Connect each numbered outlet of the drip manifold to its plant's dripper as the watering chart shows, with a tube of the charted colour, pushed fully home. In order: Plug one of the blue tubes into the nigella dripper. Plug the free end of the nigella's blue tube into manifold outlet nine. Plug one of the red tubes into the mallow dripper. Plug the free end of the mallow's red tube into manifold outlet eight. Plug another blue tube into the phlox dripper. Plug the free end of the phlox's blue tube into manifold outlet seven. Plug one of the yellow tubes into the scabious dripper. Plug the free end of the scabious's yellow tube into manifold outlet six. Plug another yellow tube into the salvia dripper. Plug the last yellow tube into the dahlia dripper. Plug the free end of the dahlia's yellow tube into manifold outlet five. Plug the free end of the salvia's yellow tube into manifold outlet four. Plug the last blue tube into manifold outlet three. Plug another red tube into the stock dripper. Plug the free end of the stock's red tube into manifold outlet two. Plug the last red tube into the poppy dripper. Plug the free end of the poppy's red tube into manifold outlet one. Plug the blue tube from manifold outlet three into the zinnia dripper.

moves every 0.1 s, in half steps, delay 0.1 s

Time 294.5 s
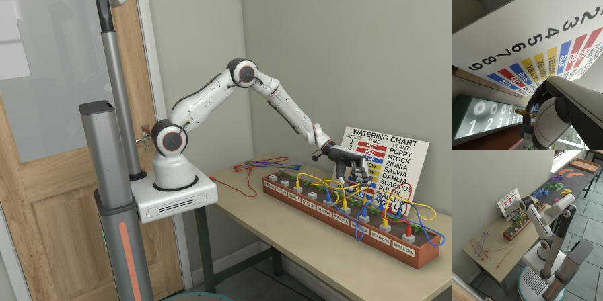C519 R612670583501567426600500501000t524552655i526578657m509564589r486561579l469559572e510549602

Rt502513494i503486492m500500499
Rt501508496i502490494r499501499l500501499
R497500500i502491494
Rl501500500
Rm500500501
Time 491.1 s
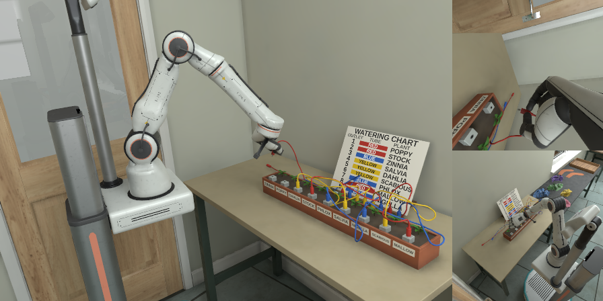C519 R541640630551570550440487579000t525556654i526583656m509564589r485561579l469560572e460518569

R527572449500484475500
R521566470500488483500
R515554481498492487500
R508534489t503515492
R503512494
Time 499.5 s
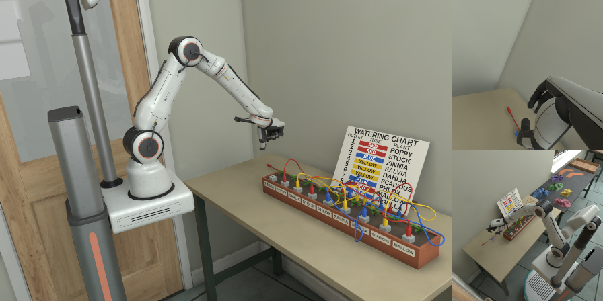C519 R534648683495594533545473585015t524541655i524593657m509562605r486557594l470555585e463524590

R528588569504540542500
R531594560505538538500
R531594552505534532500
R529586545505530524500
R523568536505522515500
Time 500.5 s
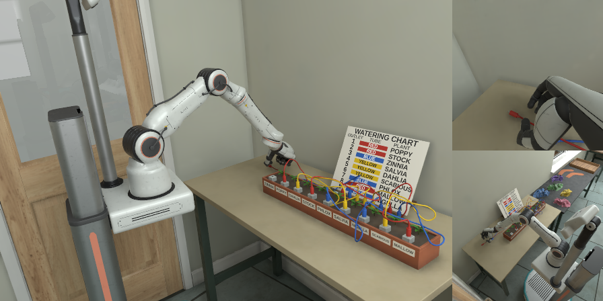C519 R544682706469584545583501556015t524541655i524593657m509562605r486557594l470555585e481556612

hold
R490510519
R482520536500498500500
R477526544500496500500
R481522540501496499500
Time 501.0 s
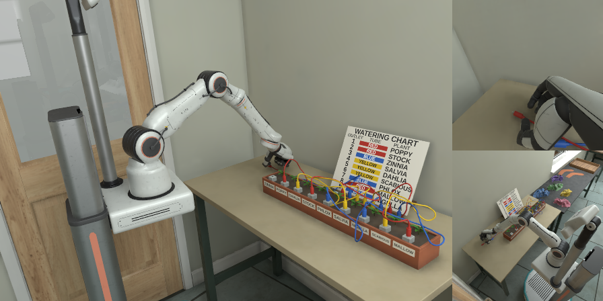C519 R541685711468584545582501557015t524541655i524593657m509562605r486557594l470555585e481559614

R486522523
R496520504
R501516499
R500512497
R499508496
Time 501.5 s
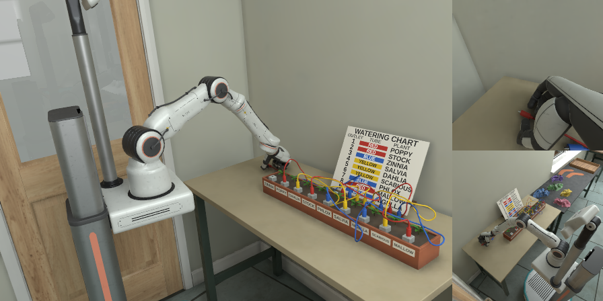C519 R540690716468584545581500559015t525541655i524592656m509562605r486557594l470555585e481565618

hold
Rt499500500
R497506497t499505500i500496501
hold
Ri500496500
Ri500495500
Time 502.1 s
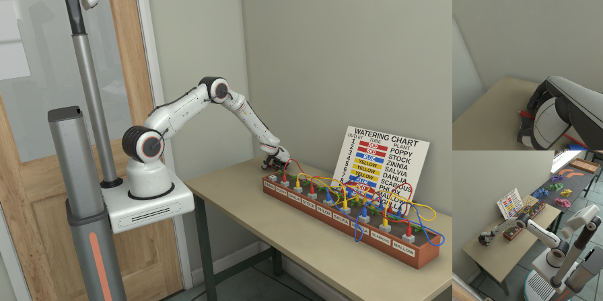C519 R540690716468584545581499558009t525545654i525589656m509562605r486557594l470555585e481565618

Rt499502500
Ri500496501
Rt499503501i500496501
Rt499503501i500496501
Rt499504500i500495500
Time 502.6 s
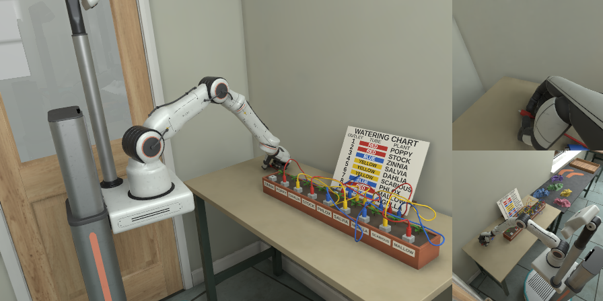C519 R540690716468584545581500558004t525547655i525583657m509562605r486557594l470555585e481565618

Rt499504500i501495500
Rt499500500i500499500
Rt500504498i501496498m500500499r500500498l500500499
Rt500510496i502491495m500500495r500500496l501500496
Rt500514494i502487493r500500496
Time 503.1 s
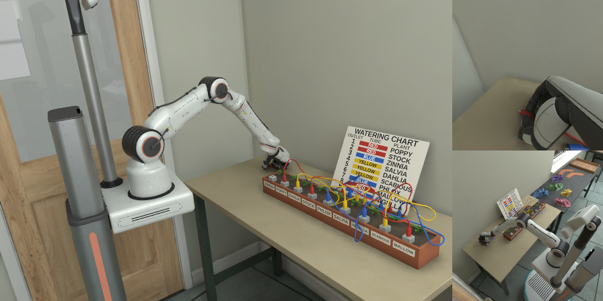C519 R540691716468584545581500558000t526549654i526579656m509562604r486557593l470555584e481565618

Rm500500495r500500496l501501496
Rt500514494i502487493m500500495r500500496l501501496
Rt501514495r500500496
Rm500500496r500501496l500501497
Rm500500496r500501496l500501497
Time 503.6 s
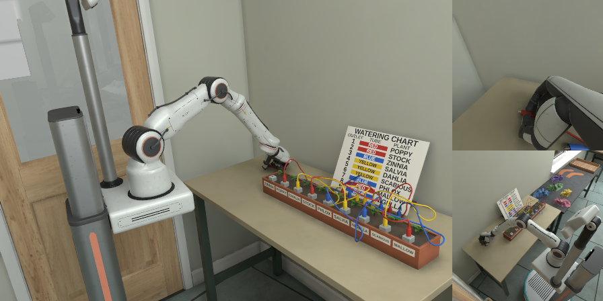C519 R540691716468584545581500558000t525551653i526578656m509562596r486557586l471556577e481565618

R499500496t501516493i503484492m500500496r499501496l500501497
R499494496i503484491m500501496r499501496l500501497
R499480496t502517492i504483490r499501497
R499464499t502516493i503485492m500501498r500502498l500501498
R500442486501502496500t502513494i503487493m500502498l500501499
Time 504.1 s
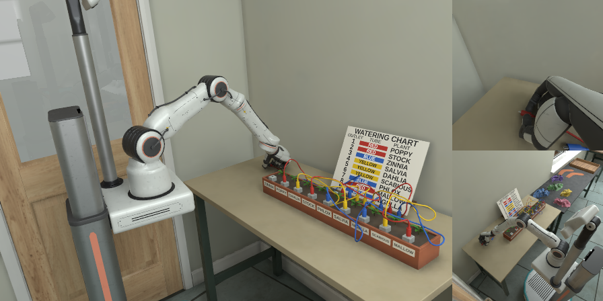C519 R539688716468584545581500558000t525551654i526578656m509563590r486558581l469558573e481564618

R499416466503506489500t502515493i503485492r500502499
R499396449505510483500t502513494i502487493r499502499
R496392443505510483500t502515493i502485492
R496394441504510482500t503517492i503484491
R496396441502512480500i504483490
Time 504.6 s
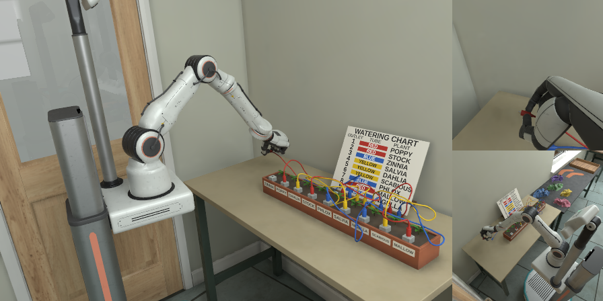C519 R540664705484585550585486551000t524551654i526578656m509565589r485561579l469559572e472543609

R495396439502514480500m500499500
R493398438501514479500
R495398436498516479500
R496400435497518477500
R496402435495518479500
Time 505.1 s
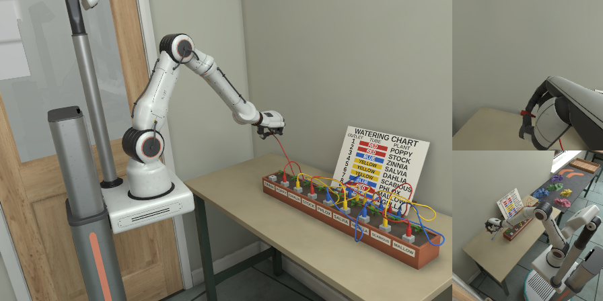C519 R541635688510585552587468537000t524551654i526578656m510564589r485561579l469559572e455521594

R496404432494518480500
R497406431494518480500
R500404428491518480500
R502404426490518482500
R503406425488520483500
